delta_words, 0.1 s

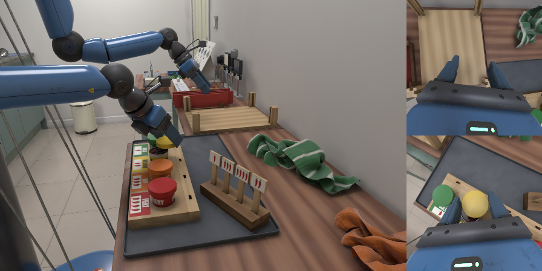R -100 297 697, 39 79 47, 77 -1 -63, 61. L 9 240 1033, 62 79 -3, -5 0 -100, 67. Base. Camera 400, -1 39 92, 100 1 0

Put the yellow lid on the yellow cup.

R left 23 down 6 near 4 tipaway 0 close 3 L right 0 B500500500
